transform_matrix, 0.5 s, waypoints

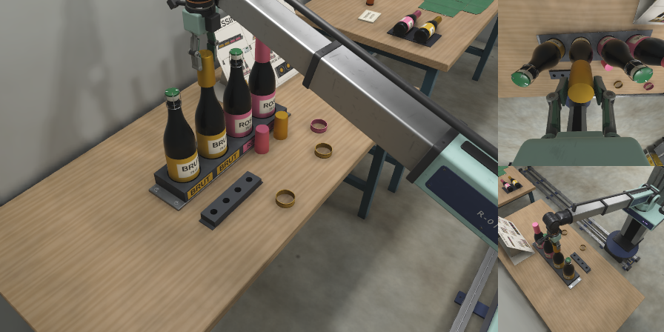R 942 -95 348, 0 0 -100, 0 -100 0, 44. Camera 263 581 911, 44 -56 -70, -78 -62 0
matrix: 1.000 0.001 0.000 0.942 0.001 -1.000 0.000 -0.095 0.000 0.000 -1.000 0.348; gripper: 0.044

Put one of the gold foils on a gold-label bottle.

matrix: 1.000 0.001 0.003 0.942 0.001 -1.000 0.000 -0.095 0.003 0.000 -1.000 0.305; gripper: 0.038
